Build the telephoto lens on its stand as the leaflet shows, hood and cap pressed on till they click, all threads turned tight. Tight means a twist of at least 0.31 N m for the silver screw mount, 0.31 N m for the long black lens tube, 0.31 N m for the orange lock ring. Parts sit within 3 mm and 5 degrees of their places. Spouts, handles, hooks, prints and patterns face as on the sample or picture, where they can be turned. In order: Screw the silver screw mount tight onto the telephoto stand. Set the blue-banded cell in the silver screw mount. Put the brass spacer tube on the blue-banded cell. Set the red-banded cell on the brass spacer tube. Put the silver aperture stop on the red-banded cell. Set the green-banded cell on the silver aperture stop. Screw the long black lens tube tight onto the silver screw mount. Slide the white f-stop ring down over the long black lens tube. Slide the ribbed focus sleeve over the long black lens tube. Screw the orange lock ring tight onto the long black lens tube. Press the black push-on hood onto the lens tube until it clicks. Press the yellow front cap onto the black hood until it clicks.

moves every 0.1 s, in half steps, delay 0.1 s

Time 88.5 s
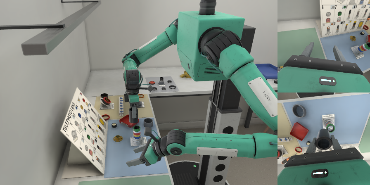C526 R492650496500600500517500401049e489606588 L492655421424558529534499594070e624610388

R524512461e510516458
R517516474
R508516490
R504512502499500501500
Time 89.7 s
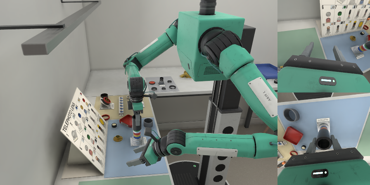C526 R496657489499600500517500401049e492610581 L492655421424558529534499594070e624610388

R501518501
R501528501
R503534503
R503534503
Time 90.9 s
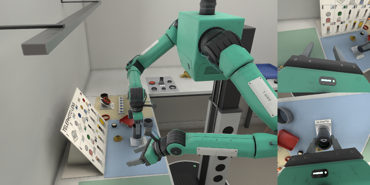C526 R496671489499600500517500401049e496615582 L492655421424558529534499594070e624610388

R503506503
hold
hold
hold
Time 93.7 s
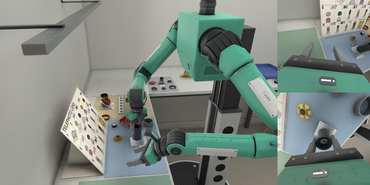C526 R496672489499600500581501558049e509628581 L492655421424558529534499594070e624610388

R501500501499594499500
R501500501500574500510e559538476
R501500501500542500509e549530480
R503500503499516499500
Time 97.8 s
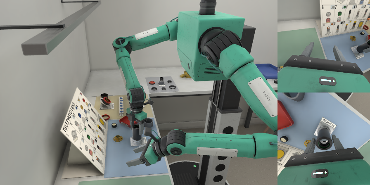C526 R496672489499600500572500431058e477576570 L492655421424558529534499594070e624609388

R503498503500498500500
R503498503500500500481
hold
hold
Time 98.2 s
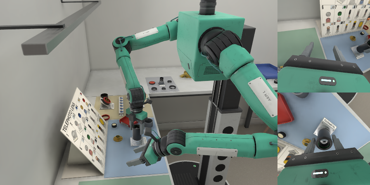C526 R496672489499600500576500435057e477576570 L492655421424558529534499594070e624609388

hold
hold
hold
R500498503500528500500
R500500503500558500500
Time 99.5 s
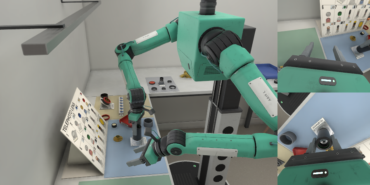C526 R496672489499600500443500418049e481590576 L492655421424558529534499594070e624610388

R500500503500612500500
R501500504500612500500
R501500504500610500500
R501500504500610500500
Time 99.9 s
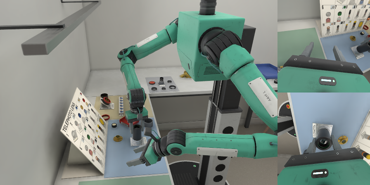C526 R496672489499600500403499475049e484597578 L492655421424558529534499594070e624610388

R501500504500612500500
R501500504500612500500
R501500504500610500500
R501500504500610500500
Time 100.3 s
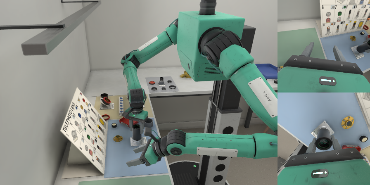C526 R496672489499600500415499553049e489605581 L492655421424558529534499594070e624610388

R501500504500612500500
R503500503500612500500
R503500503500612500500
R503500503500612500500
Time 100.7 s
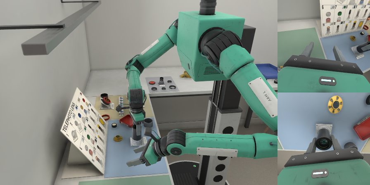C526 R496672489500600500480500598049e496615582 L492655421424558529534499594070e624610388

R503500503500610500500
R503500503500610500500
R501500501500612500500e530528494
R501500501500608500500
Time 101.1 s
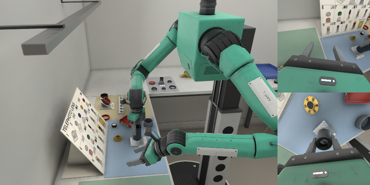C526 R496672489500600500566500575049e506625581 L492655421424558529534499594070e624610388

R501500501500592500500
R501500501500572500510
R501500501500542500509
hold
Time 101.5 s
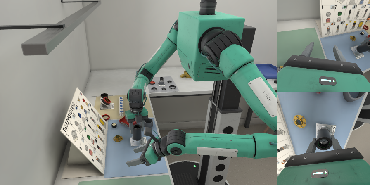C526 R496672489500600500596500528049e511630580 L492655421424558529534499594070e624610388

hold
hold
hold
hold
R501496501500474500500
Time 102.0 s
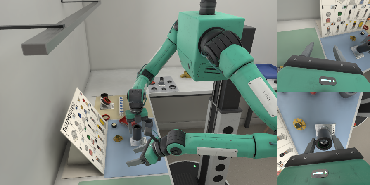C526 R496672489500600500598500521058e512630580 L492655421424558529534499594070e624610388

R501496501500444500500
R501498501499416501500
R503498503499398501500
R501498504500390500500
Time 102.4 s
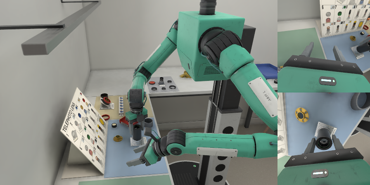C526 R496672489499600500578501563058e507626581 L492655421424558529534499594070e624610388

R501498504501388499500
R501498501500388500500
R501498501500390500500
R501498501500390500500
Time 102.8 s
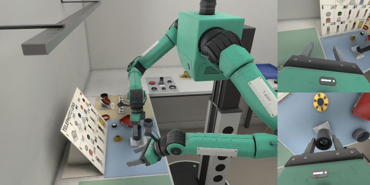C526 R496672489499600501508500600058e497617582 L492655421424558529534499594070e624610388

R501498501499388499500
R503498503499388499500
R503498503500388500500
R501498501500390500500
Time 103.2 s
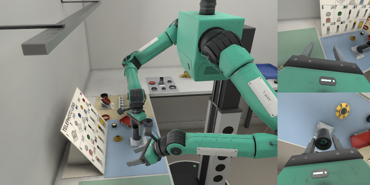C526 R496672489499600500433499574058e490607581 L492655421424558529534499594070e624610388

R501498501500390500500
R501498501500388500500
R501498501500388500500
R501498501500388500500
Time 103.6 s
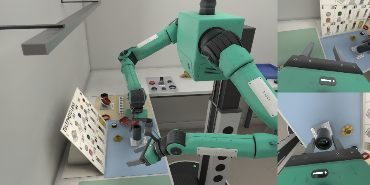C526 R496672489499600500400499502058e485598579 L492655421424558529534499594070e624610388

R501498501500388500500
R503496503501390499500
R503498503501390499500
R501498501500388500500
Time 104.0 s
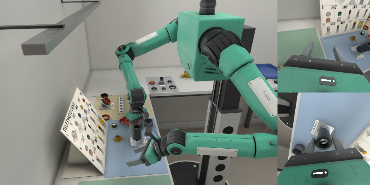C526 R496672489499600501430500429058e481589576 L492655421424558529534499594070e624610388

R501498501499388499500
R501498501499388499500
R501498501500390500500
R501498501500390500500
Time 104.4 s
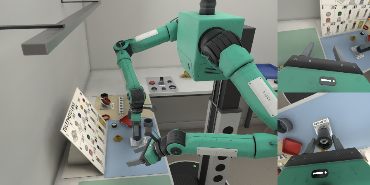C526 R496672489499600500505500400058e479582573 L492655421424558529534499594070e624610388

R503498503500388500500
R501498504500388500500
R503498503500392500500
R501498501500406500500
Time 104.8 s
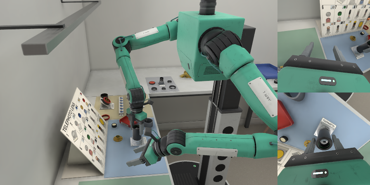C526 R496672489499600500576500435058e477575569 L492655421424558529534499594070e624610388

R501498501500428500500
R501498501500458500500
hold
hold
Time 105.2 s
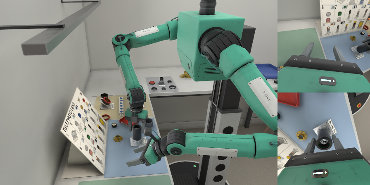C526 R496672489500600500596500474058e477571567 L492655421424558529534499594070e624610388

R501498501500502500481
hold
hold
R500498503
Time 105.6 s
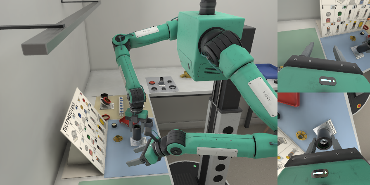C526 R496672489500600500596500473050e477571567 L492655421424558529534499594070e624610388

hold
hold
R500498503500526500500
R500498503500554500500
R500498503500578500500
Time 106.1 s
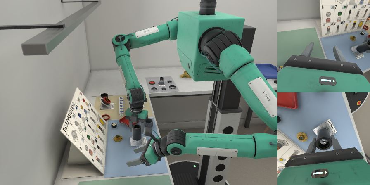C526 R496672489500600500590500456049e477573568 L492655421424558529534499594070e624610388

R500500503501596501500
R500500503501604501500
R500500503500606500500
R500500503500606500500
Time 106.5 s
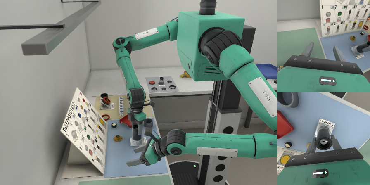C526 R496672489500600500547500412049e477577570 L492655421424558529534499594070e624610388

R500500503501606501500
R500500503501604501500
R498500504500604500500
R498498504500604500500
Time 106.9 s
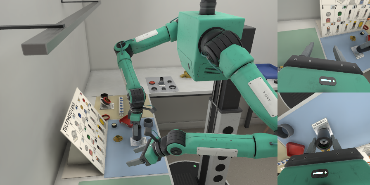C526 R496672489500600500472500404049e479583573 L492655421424558529534499594070e624610388

R500498503501606501500
R500498503501606501500
R501498504500606500500
R501498504500606500500
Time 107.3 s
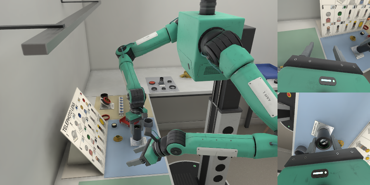C526 R496672489499600500413499450049e481590576 L492655421424558529534499594070e624610388

R501498504501604499500
R501498504500604500500
R501500504500606500500
R501498504500606500500
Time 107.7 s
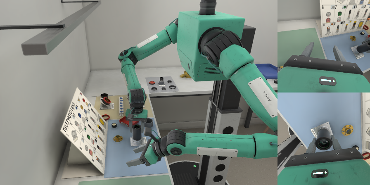C526 R496672489499600500406499534049e486600579 L492655421424558529534499594070e624610388

R501498504500604500500
R501498504500604500500
R503498503500606500500
R503498503500606500500
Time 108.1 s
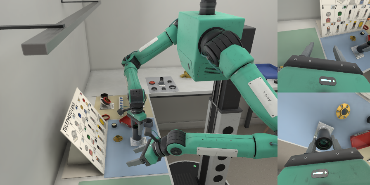C526 R496672489499600500447499585049e490606581 L492655421424558529534499594070e624610388

R503498503500604500500
R503498503500604500500
R503498503500602500500
R503498503500584500500
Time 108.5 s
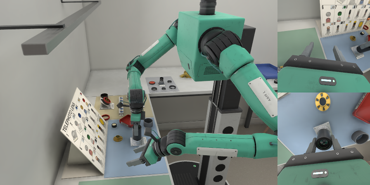C526 R496672489500600500521500598049e496615582 L492655421424558529534499594070e624610388

R503498503500564500500
R501498501500554500500
R501498501500550500500
R501498501500550500500
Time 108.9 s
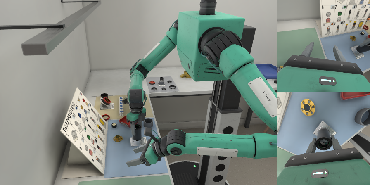C526 R496672489500600501563500577049e502621582 L492655421424558529534499594070e624610388

R501498501500552500500
R501498501500548500500
R501498501499540501500
R501498501499524501500
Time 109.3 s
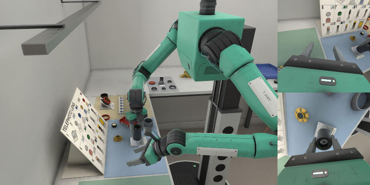C526 R496672489500600500585500552049e506625581 L492655421424558529534499594070e624610388

R501498501500512500500
hold
hold
R501498501500506500517
hold
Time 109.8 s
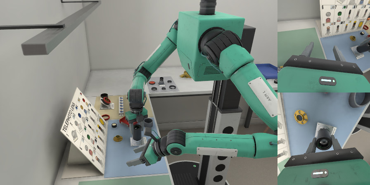C526 R496672489500600500588500548049e507626581 L492655421424558529534499594070e624610388

hold
hold
hold
hold
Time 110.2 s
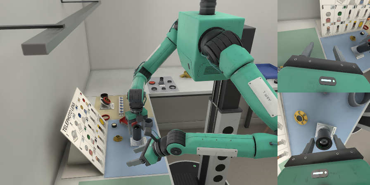C526 R496672489500600500589500546066e507627581 L492655421424558529534499594070e624610388

R503484503500498500500
R503466506501496501500
R499442517503492503500
R497430535504490502500
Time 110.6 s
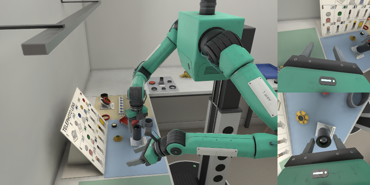C526 R496668490499600501588500548066e507626581 L492655421424558529534499594070e624610388

R494444568506488503500e464464552
R496468596506486503500e462456583
R494492612506484503500e478464601
R493508614506484503500
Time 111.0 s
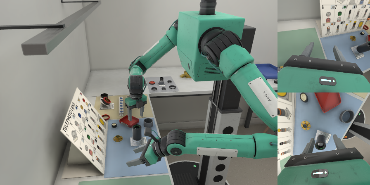C526 R495658505496600504583501556066e500619591 L492655421424558529534499594070e624610388

R494514612507486505500
R494514612507486505500
R492514610506486503500
R492516610506486503511
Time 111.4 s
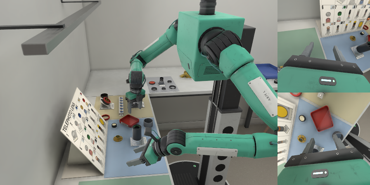C526 R492661531492599508575500566066e503613619 L492655421424558529534499594070e624609388

R491516611507486505500
R492516613505486506500
R492514610504486504500e537454597
R492514610504486504500e540448591
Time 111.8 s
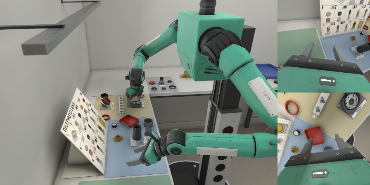C526 R491664552488599511569500572077e508608635 L492655421424558529534499594070e624609388

R492514610505486506500
R492514610505486506500
R492514610505484506500
R492514610504484504500
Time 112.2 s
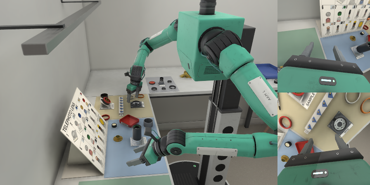C526 R489667575483598513561500579077e518597654 L492655421424558529534499594070e624609388

R491514609503486506500
R491514609504488507500e558442558
R492516607504486507500e554440551
R491516606503486506500
